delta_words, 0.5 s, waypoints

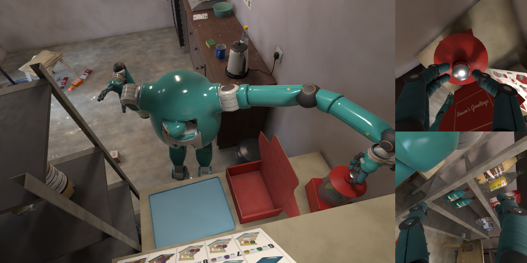R -496 831 802, -3 23 -97, -48 -86 -18, 126, tips 0 -75 146, 12 74 147, -12 74 147. L 559 824 367, 0 100 -1, -46 -1 -89, 41, tips 0 30 146, 12 -29 147, -12 -29 147. Base. Camera 1132, -5 81 59, 100 6 0

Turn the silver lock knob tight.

R left 1 down 1 near 1t500500500i500500500m500500500 L right 2 away 2 ccw 67 tipleft 1 close 1t500500500i500500500m500500500 B500500500
